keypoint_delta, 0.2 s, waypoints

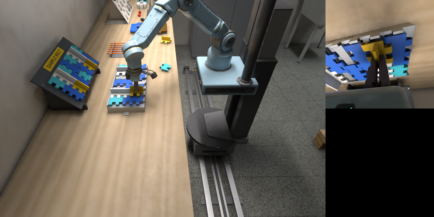R -135 651 848, -1 100 -1, 2 -1 -100, 5. Base. Camera 738, -1 68 73, 100 1 0

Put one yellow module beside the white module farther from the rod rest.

R500508500500500495500500505 B500500500
